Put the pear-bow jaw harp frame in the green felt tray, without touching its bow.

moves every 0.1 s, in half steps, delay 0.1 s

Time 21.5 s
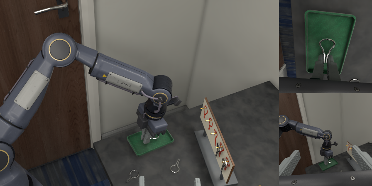C548 R525691360499507600600503501110e457651288 L516771443485598492548500412007e452685457

L499508498
L499504498
L497504499
L498504501
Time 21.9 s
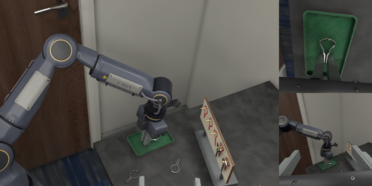C548 R525691360499507600600503501110e457651288 L516773443485599492548500412007e453686457

hold
L497498499
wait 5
L500500500500500500515
hold
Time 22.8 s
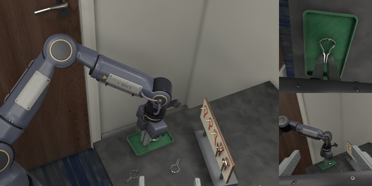C548 R525691360499507600600503501110e457651288 L516773443485599492548500412007e453686457

hold
hold
hold
L497498499
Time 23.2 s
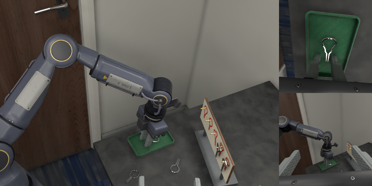C548 R525691360499507600600503501110e457651288 L517773443485598492548500412022e453687457

L497494499
L497482499
L500466500502500496500
L503450501509500483500
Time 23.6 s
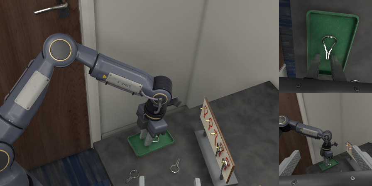C548 R526691360499507600600503501110e457651288 L516771443485599492548500412022e453686457

L503440501514500473540
L498434501517500469540
L497430499517500466540
L495428499517500466540
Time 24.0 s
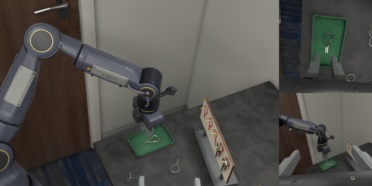C548 R525691360499507600600503501110e457651288 L517758443504600503548500412022e443675454

L492430495517500466540
L491444496514500473532
L491456496511500479500
L495478499
